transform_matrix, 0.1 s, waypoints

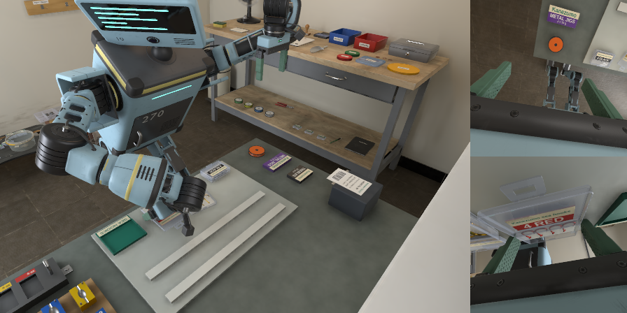R 432 -255 25, -71 0 -71, 0 -100 0, 95. L 429 228 317, 0 0 -100, 0 -100 0, 110. Base. Camera 1045 -602 687, -56 60 -57, 72 69 2
right matrix: 0.706 0.000 -0.708 0.432 0.003 -1.000 0.002 -0.255 -0.708 -0.004 -0.706 0.025; gripper: 0.095
left matrix: 1.000 0.001 0.000 0.429 0.001 -1.000 0.000 0.228 0.000 0.000 -1.000 0.317; gripper: 0.110
base: 0.000 0.000 0.000

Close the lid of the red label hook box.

right matrix: 0.708 -0.004 -0.707 0.432 0.000 -1.000 0.006 -0.255 -0.707 -0.004 -0.708 0.025; gripper: 0.084
left matrix: 1.000 0.001 0.000 0.429 0.001 -1.000 -0.001 0.227 0.000 0.001 -1.000 0.317
